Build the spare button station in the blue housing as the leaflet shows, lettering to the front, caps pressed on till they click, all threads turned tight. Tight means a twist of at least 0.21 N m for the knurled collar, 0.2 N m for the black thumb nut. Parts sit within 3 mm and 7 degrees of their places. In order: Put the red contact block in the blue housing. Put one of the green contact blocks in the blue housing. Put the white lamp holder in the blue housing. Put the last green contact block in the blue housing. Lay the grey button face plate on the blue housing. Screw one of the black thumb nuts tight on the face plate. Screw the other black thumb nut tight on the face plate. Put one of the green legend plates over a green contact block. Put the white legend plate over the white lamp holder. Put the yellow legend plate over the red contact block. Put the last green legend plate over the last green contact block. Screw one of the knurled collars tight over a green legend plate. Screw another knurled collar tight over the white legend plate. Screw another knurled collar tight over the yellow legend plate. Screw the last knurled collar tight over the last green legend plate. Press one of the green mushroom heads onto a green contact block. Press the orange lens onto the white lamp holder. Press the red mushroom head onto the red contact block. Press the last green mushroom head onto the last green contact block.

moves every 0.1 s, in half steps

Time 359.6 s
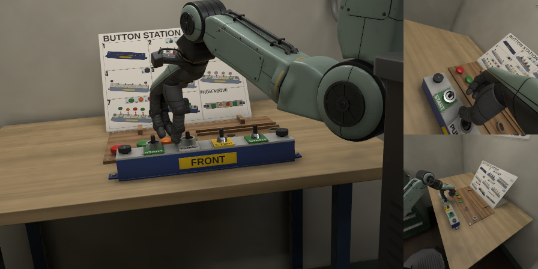C517 R478566475500600500444500583035t528532648i531585650m508586650r487549580e550533385

R527500511t493502499
R533502499t491499500
R541504487t490494501
R548504479t491490502
R533504481t494485502
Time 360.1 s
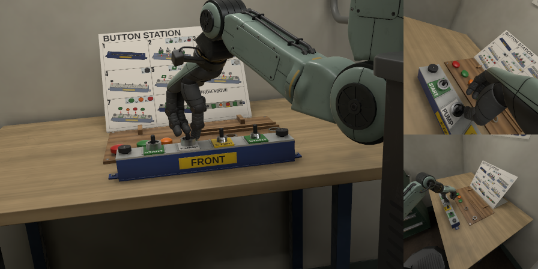C517 R487566475500600500444500583035t517532648i531585650m508586650r487549580e553534382

Rt498487502
Rt502496501
Rt504500500
Rt503502500
hold
